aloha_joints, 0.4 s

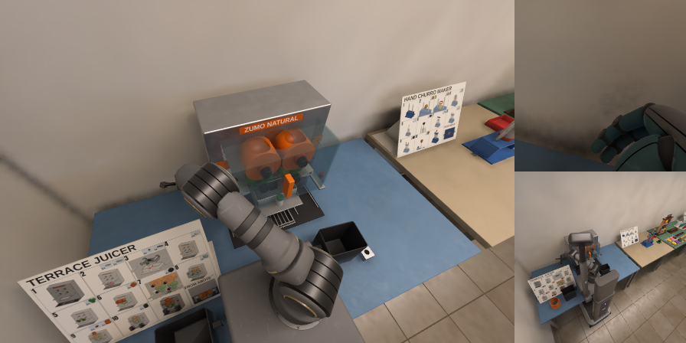R joints -38 55 -15 85 -55 11 112, 594 231 76, 11 27 -96, 93 -38 0, 38, tips 13 14 104, 18 65 105, 3 65 105. Torso joints 578. Base. Camera 12 133 786, 60 -23 -77, -36 -93 0
[-0.658, 0.962, -0.259, 1.487, -0.956, 0.187, 1.961, 0.47, 0.013, 0.014, 0.104, 0.018, 0.065, 0.105, 0.003, 0.065, 0.105, 0.578, 0.000, 0.000, 0.000]

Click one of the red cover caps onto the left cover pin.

[-0.674, 0.996, -0.282, 1.464, -0.955, 0.173, 1.983, 0.47, 0.013, 0.014, 0.104, 0.017, 0.065, 0.105, 0.003, 0.065, 0.105, 0.578, 0.000, 0.000, 0.000]
